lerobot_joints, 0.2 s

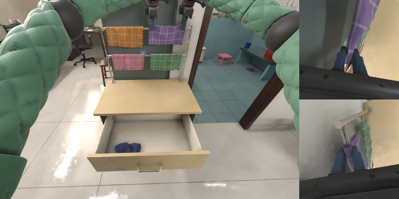R joints 106 25 -87 55 -94 87 -62, 1078 -219 1221, 36 2 -93, -93 -2 -36, 16. L joints 109 7 -95 46 92 -85 -49, 1072 -19 1221, 36 1 -93, -93 -3 -36, 16. Torso joints 592. Base. Head 0 39. Camera 155 -2 1361, 77 0 -64, 0 -100 0
{"right_j1.pos": 106.1, "right_j2.pos": 24.8, "right_j3.pos": -86.9, "right_j4.pos": 54.7, "right_j5.pos": -93.9, "right_j6.pos": 87.1, "right_j7.pos": -61.6, "right_grip.pos": 15, "left_j1.pos": 109.5, "left_j2.pos": 6.7, "left_j3.pos": -94.8, "left_j4.pos": 45.9, "left_j5.pos": 91.6, "left_j6.pos": -84.8, "left_j7.pos": -48.9, "left_grip.pos": 15, "t1.pos": 592.0, "forward.pos": 0.0, "left.pos": 0.0, "turn_left.pos": 0.0, "pan.pos": 0.1, "tilt.pos": 39.0}

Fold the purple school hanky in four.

{"right_j1.pos": 106.2, "right_j2.pos": 24.8, "right_j3.pos": -86.8, "right_j4.pos": 54.7, "right_j5.pos": -94.0, "right_j6.pos": 87.0, "right_j7.pos": -61.5, "right_grip.pos": 13, "left_j1.pos": 109.6, "left_j2.pos": 6.6, "left_j3.pos": -94.7, "left_j4.pos": 45.9, "left_j5.pos": 91.6, "left_j6.pos": -84.9, "left_j7.pos": -49.0, "left_grip.pos": 12, "t1.pos": 592.3, "forward.pos": -0.1, "left.pos": 0.1, "turn_left.pos": 0.0, "pan.pos": 0.1, "tilt.pos": 39.0}
